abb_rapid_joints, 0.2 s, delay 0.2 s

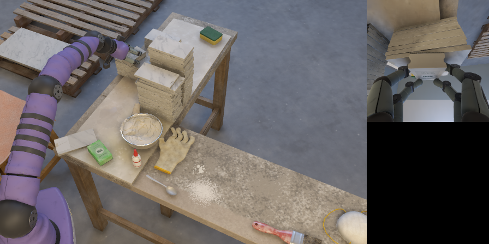R joints -66 63 -15 46 -15 34 -48, 542 674 116, 60 36 -72, -51 86 0, 53, tips 19 -35 147, 18 34 147, -18 19 145, -18 -19 145. Torso joints 406. Camera 354 -618 1245, 19 60 -78, 95 -31 -1
MoveAbsJ [-66.0,63.2,-15.5,45.7,-15.1,34.3,-47.6], vmax, fine, tool0;
g_MoveTo 52.7;
Set_thumb [18.7,-34.5,147.0];
Set_index [18.4,34.2,146.9];
Set_middle [-18.4,19.4,144.9];
Set_ring [-18.4,-19.2,144.9];
Set_torso [406.0];

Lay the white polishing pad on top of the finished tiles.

MoveAbsJ [-66.0,63.3,-15.5,45.7,-15.1,34.3,-47.5], vmax, fine, tool0;
g_MoveTo 70.9;
Set_thumb [18.7,-45.5,147.0];
Set_index [18.4,45.4,146.7];
Set_middle [-18.4,38.0,146.8];
Set_ring [-18.4,-37.8,146.7];
